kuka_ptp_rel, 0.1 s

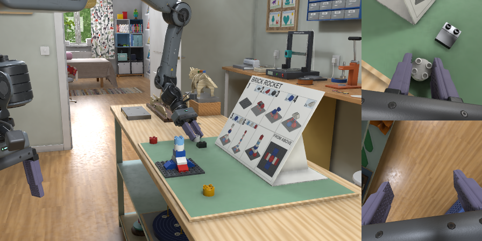R joints 20 -2 8 75 44 -92 116, 532 -311 933, 7 10 -99, 22 -97 -8, 94. L joints 16 69 -118 81 57 -12 -94, 219 514 831, 72 -2 -70, -3 -100 0, 31. Torso joints 611. Base. Camera 1183 -525 1235, -69 68 -23, 70 71 0

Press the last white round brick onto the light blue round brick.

L: GRIP(0.0)
